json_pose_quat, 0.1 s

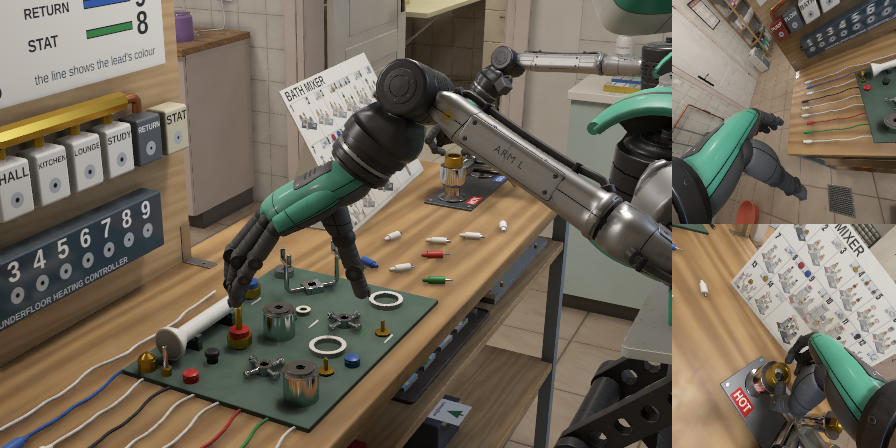R 560 -512 95, 0 -1 -100, 90 43 -1, 18, tips 17 24 107, 17 69 108, 6 44 66, -10 42 58, -22 41 53. L 312 494 273, 1 0 -100, -88 -47 -1, 96, tips 15 12 123, 21 -106 124, 4 -106 125, -13 -107 122, -28 -104 102. Base. Camera -108 1169 648, 46 -81 -36, -87 -49 0
{"right": {"position": [0.560, -0.512, 0.095], "rotation": [0.000, 0.535, 0.845, -0.004], "gripper": 0.018, "thumb": [0.017, 0.024, 0.107], "index": [0.017, 0.069, 0.108], "middle": [0.006, 0.044, 0.066], "ring": [-0.010, 0.042, 0.058], "little": [-0.022, 0.041, 0.053]}, "left": {"position": [0.312, 0.494, 0.273], "rotation": [0.002, -0.859, 0.512, -0.004], "gripper": 0.096, "thumb": [0.015, 0.012, 0.123], "index": [0.021, -0.106, 0.124], "middle": [0.004, -0.106, 0.125], "ring": [-0.013, -0.107, 0.122], "little": [-0.028, -0.104, 0.102]}, "base": [0.000, 0.000, 0.000]}

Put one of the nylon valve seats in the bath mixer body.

{"right": {"gripper": 0.020, "thumb": [0.017, 0.023, 0.107], "index": [0.017, 0.072, 0.108], "middle": [0.006, 0.044, 0.072], "ring": [-0.010, 0.041, 0.061], "little": [-0.021, 0.040, 0.056]}}
